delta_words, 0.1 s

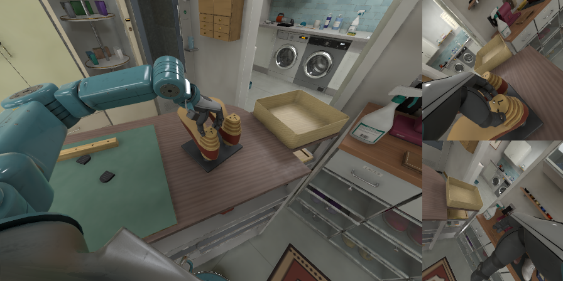R 500 108 71, 0 100 0, 45 0 89, 96, tips 15 -12 123, 21 106 124, 4 106 125. L -6 334 393, -2 100 1, -76 0 -65, 39, tips 16 -19 124, 24 -74 125, 6 -73 125. Base. Head 27 45. Camera 511, 0 70 71, 100 0 0

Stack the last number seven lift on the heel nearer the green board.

R right 0 L left 1 up 1 open 1t500501500i500499500m500499500 B500500500 E499500
